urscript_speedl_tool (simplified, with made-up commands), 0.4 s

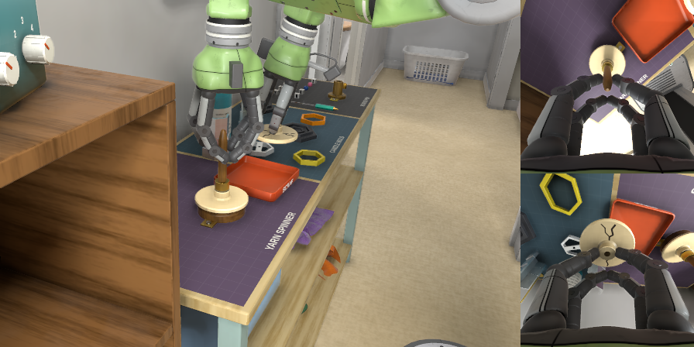R 27 289 823, -26 97 6, -22 0 -98, 19, tips 19 -17 146, 18 18 146, -18 6 142, -18 -6 142. L -35 273 645, 0 100 0, 95 0 31, 11, tips 19 13 146, 18 -13 147, -18 -6 147, -18 7 146. Camera 386, 2 43 90, 100 -5 0

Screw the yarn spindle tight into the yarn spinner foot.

right: speedl(in_tool([0.000, 0.001, 0.000, 0.00, 0.00, 0.00]), a=5)
right: rq_move(246)
right: set_thumb([0.000, 0.000, 0.000])
right: set_index([0.000, 0.000, 0.000])
right: set_middle([0.000, 0.000, 0.000])
right: set_ring([0.000, 0.000, 0.000])
left: speedl(in_tool([0.011, 0.029, -0.001, 0.00, 0.00, -1.75]), a=5)
left: rq_move(209)
left: set_thumb([0.000, 0.022, 0.003])
left: set_index([0.000, -0.018, 0.002])
left: set_middle([0.000, -0.029, 0.003])
left: set_ring([0.000, 0.026, 0.003])
